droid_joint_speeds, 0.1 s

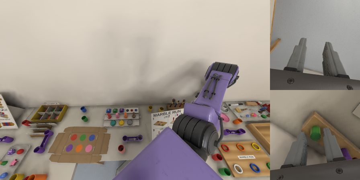R joints 143 68 -63 69 29 -47 -94, 125 -761 78, 0 0 -100, -23 97 0, 33. L joints 157 33 -49 120 2 -24 18, 267 539 160, 0 0 -100, -90 44 0, 33. Torso joints 831. Base. Head -38 48. Camera 112 -48 765, 53 -41 -74, -62 -79 0

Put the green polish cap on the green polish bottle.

[0.03, -0.01, -0.03, 0.04, 0.01, 0.03, -0.04, 0.65, 0.00, 0.01, 0.00, -0.01, 0.00, 0.00, 0.00, 0.65, 0.000, 0.000, 0.000, 0.00, 0.00, 0.00]
